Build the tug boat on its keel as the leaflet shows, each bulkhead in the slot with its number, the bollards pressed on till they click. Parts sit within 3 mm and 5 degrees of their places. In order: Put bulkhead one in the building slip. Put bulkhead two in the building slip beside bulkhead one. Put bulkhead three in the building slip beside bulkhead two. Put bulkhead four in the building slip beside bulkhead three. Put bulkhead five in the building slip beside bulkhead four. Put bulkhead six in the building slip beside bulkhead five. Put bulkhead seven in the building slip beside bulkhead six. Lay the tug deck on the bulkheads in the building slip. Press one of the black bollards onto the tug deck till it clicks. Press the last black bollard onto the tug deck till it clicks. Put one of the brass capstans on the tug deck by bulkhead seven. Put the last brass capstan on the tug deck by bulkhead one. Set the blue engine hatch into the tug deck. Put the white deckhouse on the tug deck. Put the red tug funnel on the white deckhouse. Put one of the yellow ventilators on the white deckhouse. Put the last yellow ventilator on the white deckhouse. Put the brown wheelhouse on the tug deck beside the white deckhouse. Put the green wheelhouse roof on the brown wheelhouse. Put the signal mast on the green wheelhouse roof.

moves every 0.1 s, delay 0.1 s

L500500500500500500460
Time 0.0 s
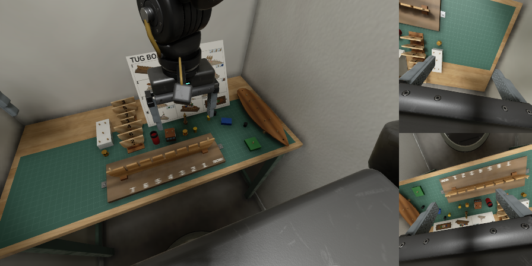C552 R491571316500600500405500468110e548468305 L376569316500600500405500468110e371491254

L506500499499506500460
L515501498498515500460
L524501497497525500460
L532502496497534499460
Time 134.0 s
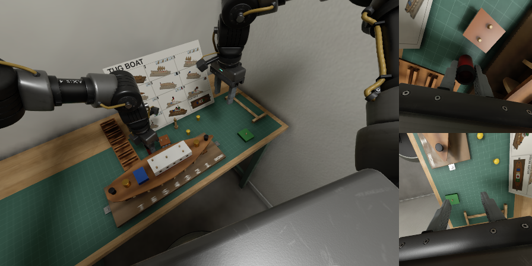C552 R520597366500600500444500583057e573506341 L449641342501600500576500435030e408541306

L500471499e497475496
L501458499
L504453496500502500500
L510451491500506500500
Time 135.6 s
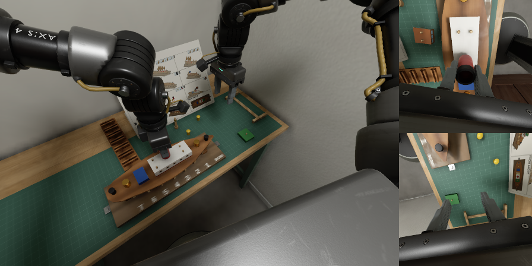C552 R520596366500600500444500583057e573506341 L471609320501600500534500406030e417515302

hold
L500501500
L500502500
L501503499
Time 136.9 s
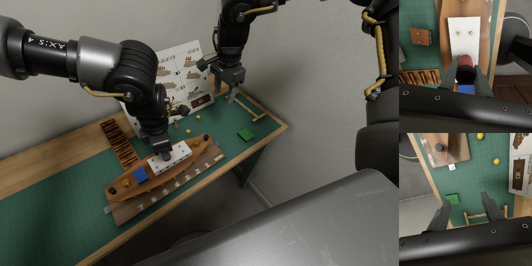C552 R520596366500600500444500583057e573506341 L471613320501600500534500406030e417518303

L500500499
hold
hold
hold
hold
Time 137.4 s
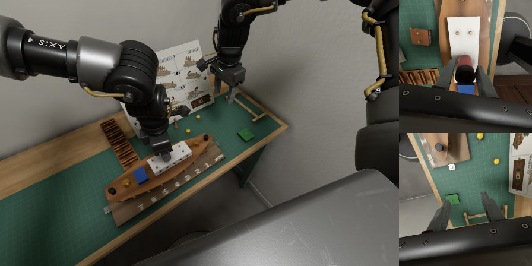C552 R520596366500600500444500583057e573506341 L471613320501600500534500406040e417518303

R490510500500500500479 L500485500
R480522500 L498470500
R469534499499499500500e467519512 L489461503
R461542498e460524513 L478459507
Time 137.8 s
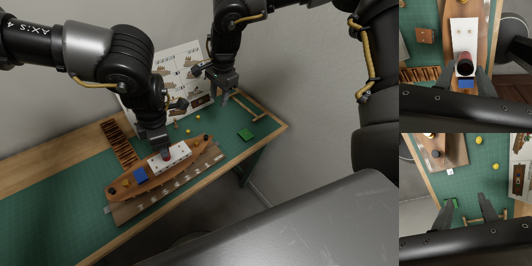C552 R513605367501600499444501583036e564511344 L469603320501600500534500406040e414511300

R456547498 L465460512500500500500
R456547498 L454464515
R457546498 L449467517500500501500
R460544498501500501500 L448467518e479475474
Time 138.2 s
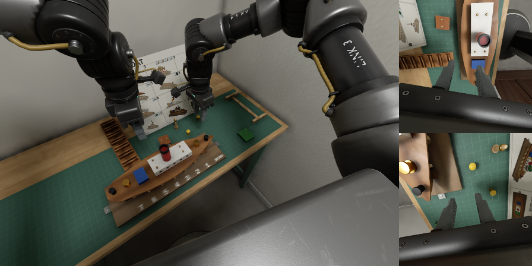C552 R495625366501600499443502582036e546525349 L452587326501600501534500406040e403501291

R473538498 L450468517e486473474
R486531499 L452467516e490477477
R495517500 L461473513
L471481510
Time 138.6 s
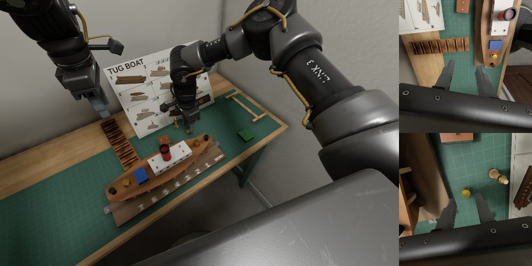C552 R487638365500600499443501582036e537535349 L432574333501600501533500406040e397492281

L484490506
hold
hold
R500500500
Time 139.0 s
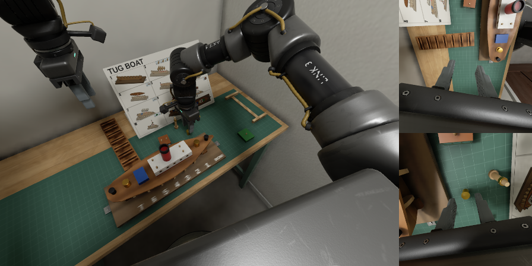C552 R487638366500600499443501582036e537535349 L428572335500600501534500406040e397491280

L500500500
hold
R500503500
R500508500
R501514500
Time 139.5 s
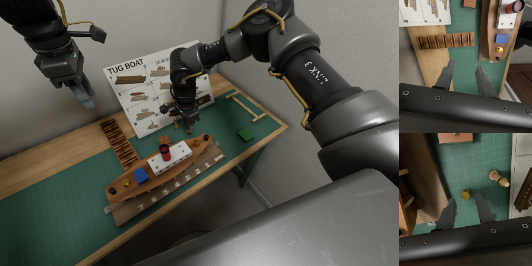C552 R487639366500600499443501582036e536536349 L428572335500600501534501406040e397491280

R500519500
R500519500
R500514500
R500506500
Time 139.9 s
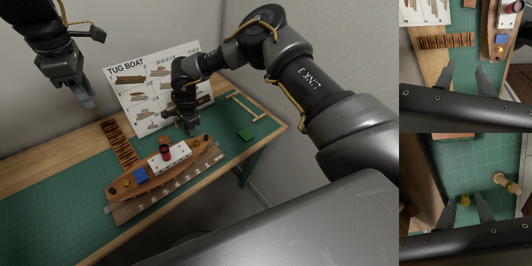C552 R487646366500600499443501582036e535541349 L428572335500600501534501406040e397491280

R500502499
hold
R500500500500500500464
hold
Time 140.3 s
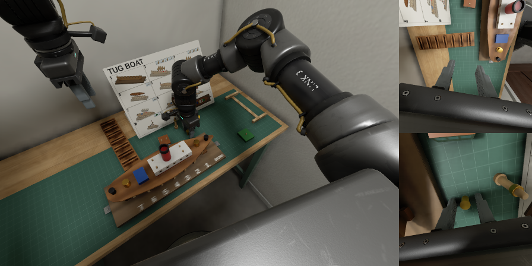C552 R487647366500600499443501582035e535542350 L428572335500600501534501406040e397491280

hold
hold
hold
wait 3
R500485500
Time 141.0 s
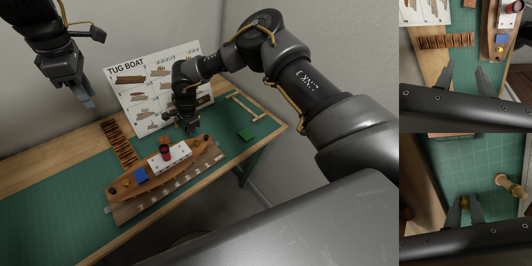C552 R487647366500600499443501582016e535542350 L428572335500600501534501406040e397491280

R501469500
R500457500
R499453497499502500500
R495452490499506500500
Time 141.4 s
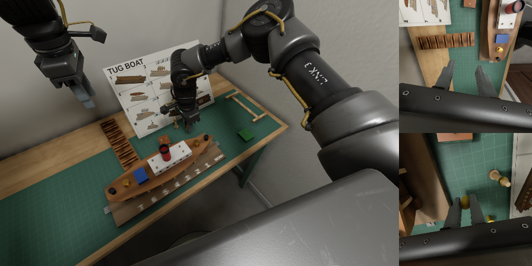C552 R487634366500600500443500582016e538531349 L428572335500600501534500406040e397491280

R491454482499511499500
R484460470500518499500
R478465459500524500500
R475470453500528500500
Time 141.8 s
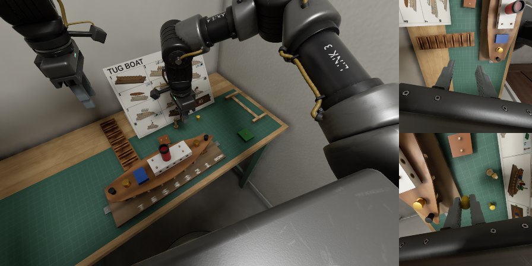C552 R482615356500600499462501592016e537520346 L428572335500600501534500406040e397491280

R474472450500531500500
R473474449499532500500e475480485
R473476450499531500500e472480482
R474484451500530500500e471488483
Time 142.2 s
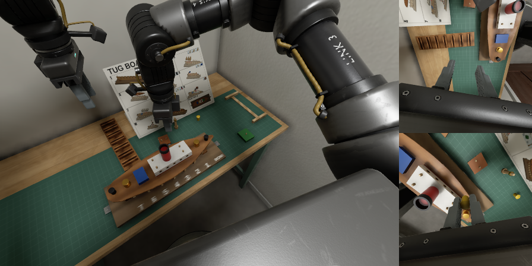C552 R470603335499600500506500600016e527513340 L428572335500600501534500406040e397491280

R477495454500528500500e470491482
R483514467499520500500e473502488
R489530479499513500500
R495536491
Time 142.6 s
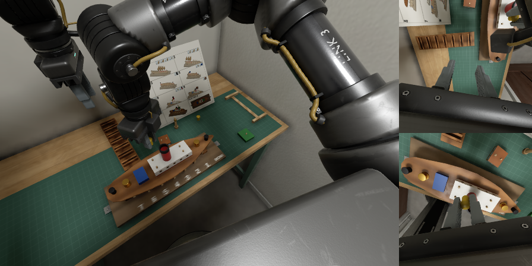C552 R462605319500600500539500592016e516514336 L428572335500600501534501406040e397491281

R498532498500502501500
R500519500
hold
hold
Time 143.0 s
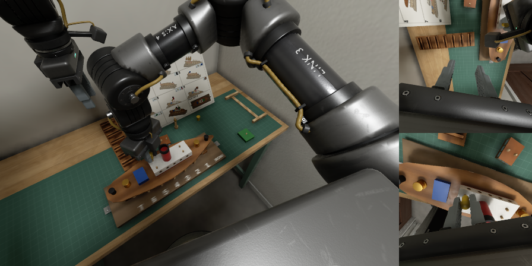C552 R461615317499600499543501590016e514520336 L428572335500600501534500406040e397491280

hold
hold
R501501501
R501502500
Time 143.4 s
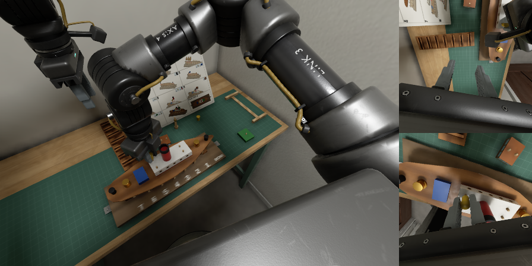C552 R461615317499600500543501590016e514520337 L428572335500600501534501406040e397491280

R501504500
R500505500
R500505500
R500506500
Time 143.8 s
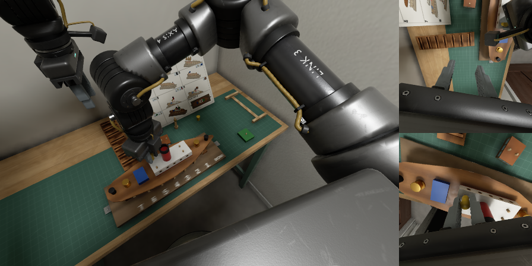C552 R461617317499600500543501590016e513522337 L428572335500600501534501406040e397491280

R500506499
R500505500
R500503500
hold
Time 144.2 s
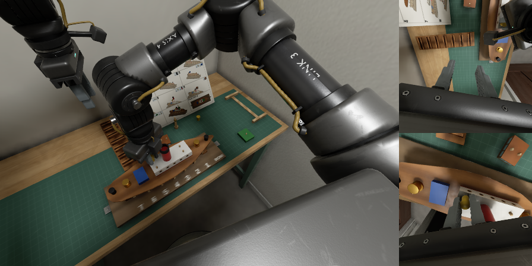C552 R461619317499600500543501590016e513523337 L428572335500600501534501406040e397491280

hold
R500500500500500500510
hold
hold
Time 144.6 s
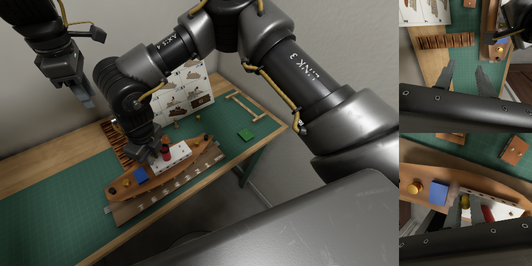C552 R461619317499600500543501590026e513523337 L428572335500600501534501406040e397491280

hold
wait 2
R500484500
R501468501
R504461506500503500500
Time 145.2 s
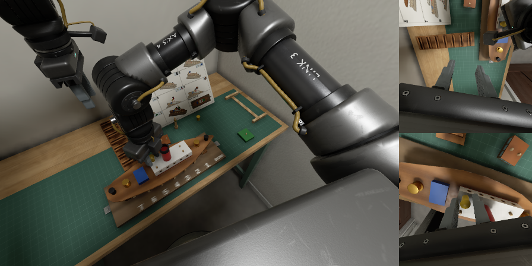C552 R461615317499600500543501590026e515519336 L428572335500600501534500406040e397491280

R508463513500508500509
R516480529499516499500
R523501544499523499500
R527516554500528500500
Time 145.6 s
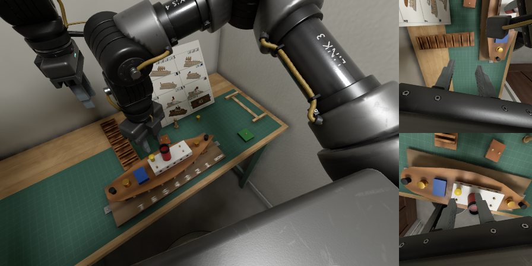C552 R466604326499600499557501582035e525514340 L428572335500600501534501406040e397491281

R529521557500530500500
R530522557500531500500
R530522556501531500500e526518513
R529521555501530499500
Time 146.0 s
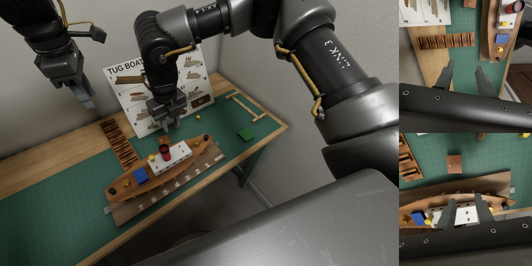C552 R478612350499600499587501549035e537523346 L428572335500600501534501406040e397491280

R529522556500530499500
R529522557500530500500
R529523555501529500500
R525527548501526500500
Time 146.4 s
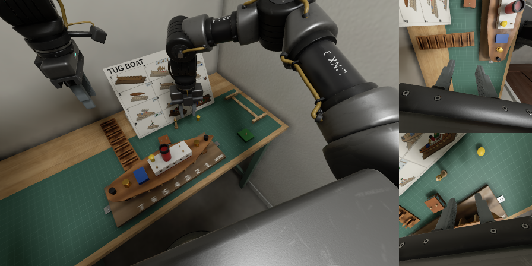C552 R491622373500600499600500507035e544532350 L428572335500600501534501406040e397491280

R519531537501520500500
R510532521501511500500
R503531509501505500500
R499520502
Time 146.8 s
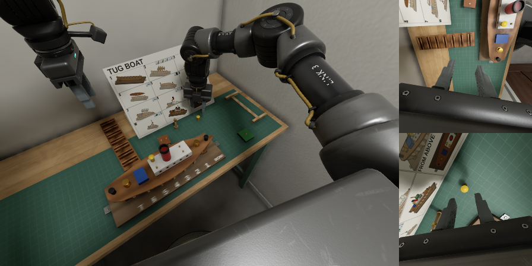C552 R498635387500600499598500482035e542543351 L428572335500600501534501406040e397491280

hold
hold
R500499500
R500501500
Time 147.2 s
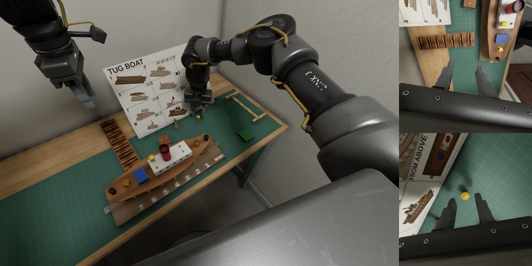C552 R498638387500600500598500482035e542545351 L428572335500600501534501406040e397491280

R500506500
R499512500
R499517500
R500519500
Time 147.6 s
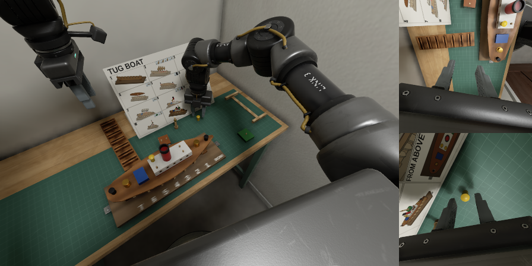C552 R498642387500600500598500482035e541548351 L428572335500600501534501406040e397491280

R500516499
R500510500
R500504500
hold
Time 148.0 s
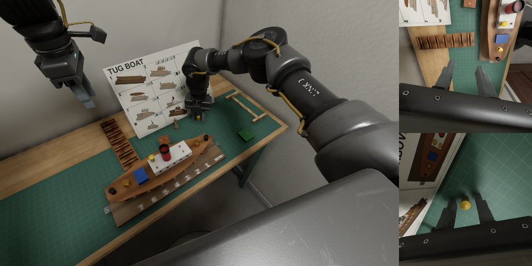C552 R498648387500600500598500482035e540551351 L428572335500600501534501406040e397491280

R500500499500500500464
hold
R500500500
hold
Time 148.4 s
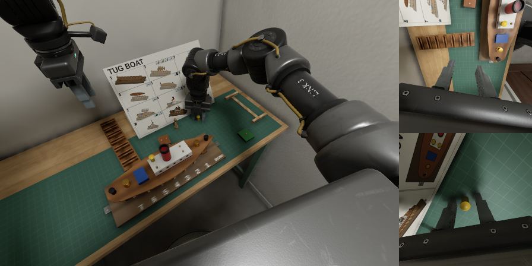C552 R498648387500600500598500482024e540551351 L428572335500600501534501406040e397491280

hold
hold
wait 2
R500486500
R500470500
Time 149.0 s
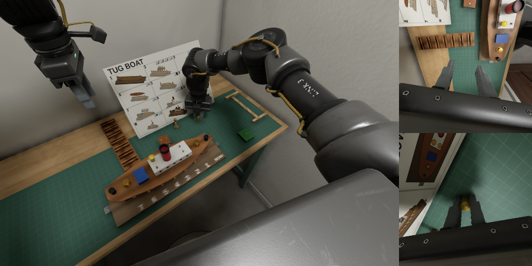C552 R498647387500600500598500482016e541550351 L428572335500600501534501406040e397491280

R500457499
R499454495e507467499
R496453489499499500500e504464497
R491456480499497500500e505466496
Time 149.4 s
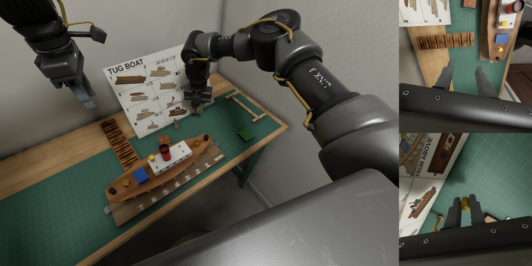C552 R497629386499600500598501482016e544536351 L428572335500600501534500406040e397491280

R485464466500496500500e504472496
R481471455500496500500e500471494
R479477448499495500500e496475493
R478480445499495500500e491479493
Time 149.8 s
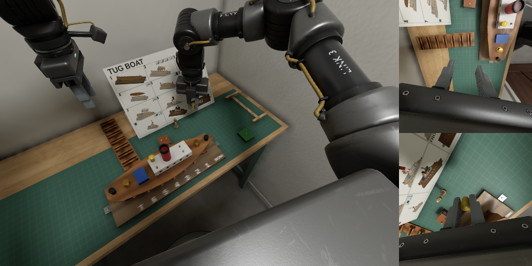C552 R491615371499600500599501487016e545524348 L428572335500600501534500406040e397491280

R476482444499495500500e485476490
R476482444499494500500e480477488
R477482443499494499500e478482488
R476482443499495500500e476485488
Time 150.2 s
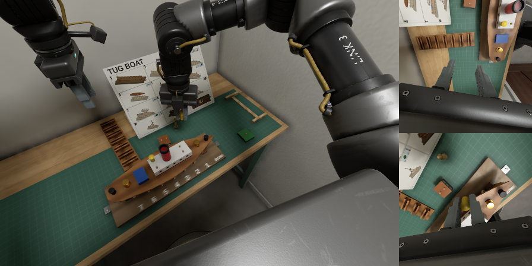C552 R481606347500600500600501496016e537515344 L428572335500600501534500406040e397491280

R476482444499495500500
R476484444499494500500
R478493447500495500500
R480504453500496500500
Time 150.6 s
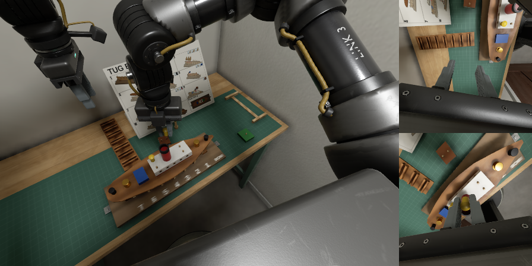C552 R471599324500600500600500504016e525510338 L428572335500600501534500406040e397491280

R485520466499497500500
R491533479499498500500
R496537491
R499532497
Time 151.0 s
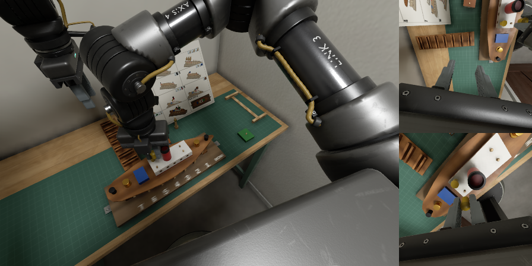C552 R465609311500600500600500507016e515518337 L428572335500600501534501406040e397491280

R500518499
hold
R500500500
hold
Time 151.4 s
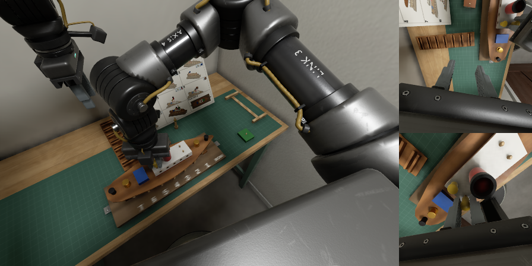C552 R465616310500600500600500507016e514522337 L428572335500600501534501406040e397491280

hold
R501501500
R501503499
R500504499
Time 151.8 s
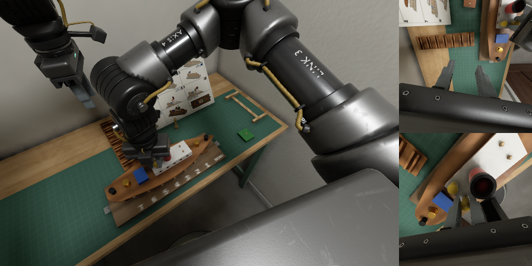C552 R465616310500600500600500507016e514522338 L428572335500600501534501406040e397491280

R500505500
R500505500
R500505500
R500505500
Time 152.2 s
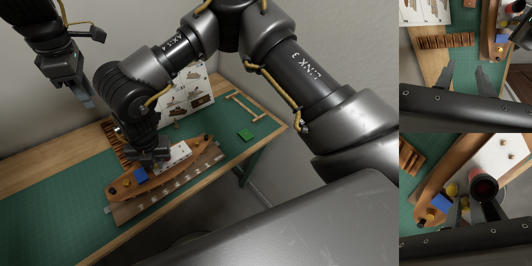C552 R465618310500600499600500507016e514524338 L428572335500600501534501406040e397491280

R500505500
hold
hold
R500501500500500500510
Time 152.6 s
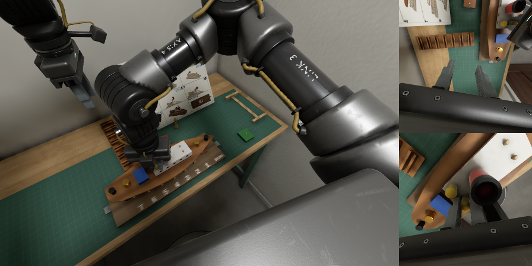C552 R465620311500600500600500507016e513525338 L428572335500600501534501406040e397491280

hold
hold
hold
hold
hold
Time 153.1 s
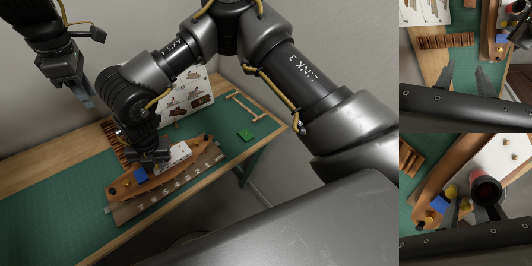C552 R465620311500600500600500507026e513525338 L428572335500600501534501406040e397491280

R500487500
R500473500
R501461501
R503455503
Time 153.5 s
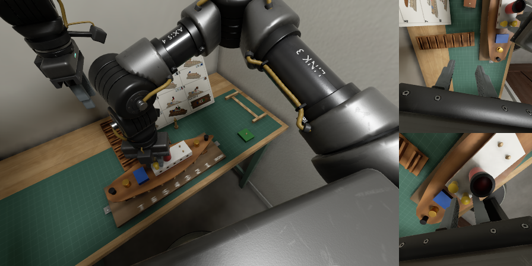C552 R465610311500600500600500507026e516518337 L428572335500600501534500406040e397491280

R510456510
R518463518e531468499 L502502500500500500526
R529477530e540476505 L509514504500499500500
R538489539e548488511 L517528509
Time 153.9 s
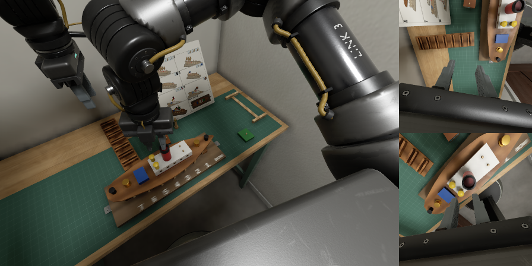C552 R473595319500600500600500507026e529506337 L430574335500600501534501406050e398492282

R543498544 L526543514500498500500
R544502545 L531552517500497500500
R544503545 L533556517500497500500
R543503544 L533557517501497500500
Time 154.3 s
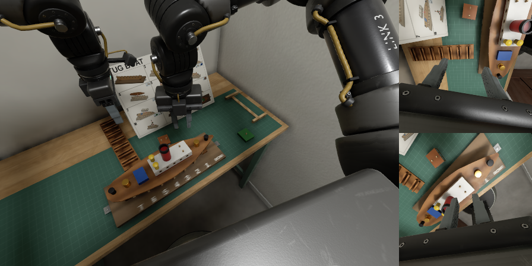C552 R491595337500600499600501507026e550507342 L442594341500600500537500407066e405505294

R543503543 L534557516501497500500
R543503544e540504502 L534557516500497500500
R543503544e536502499 L533556517500497500500
R540502541 L530554516501498500500
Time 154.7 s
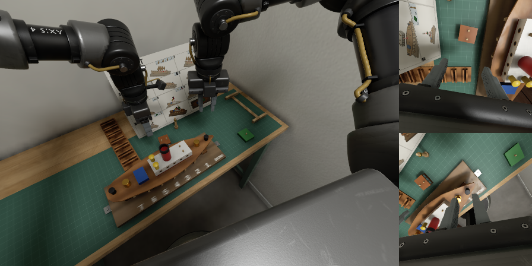C552 R509596355499600499600501507026e567509343 L456619348500600500541500409066e418524305

R534502534 L522547511
R524501524 L512535506501499500500
R512500513 L504519503
L500506501
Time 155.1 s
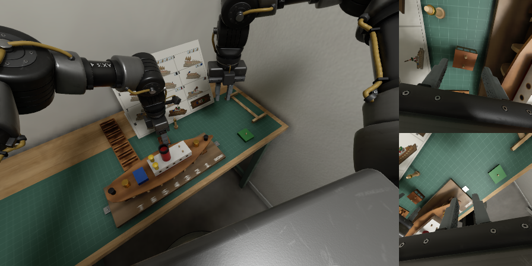C552 R520597366499600499600501507026e575511343 L463634351500600500543500410066e427536309

hold
hold
L499505500
L499511500
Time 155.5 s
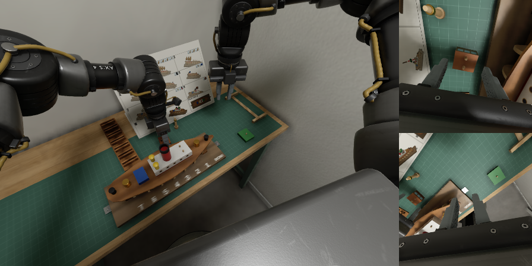C552 R520597367500600500600500507026e575511343 L462635352500600500543500410066e427537309

R500500500 L499515499500499500500
L500516500
L500516500
L500515500
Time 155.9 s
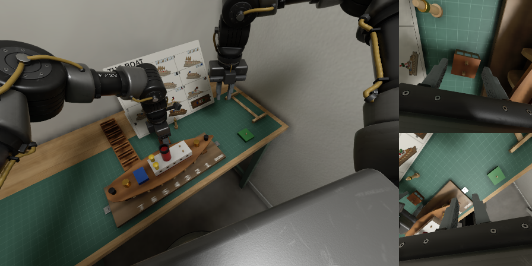C552 R520597367500600500600500507026e575511343 L462642352500600500544500410066e427542310

L500512499
L500508500
L500504500
hold
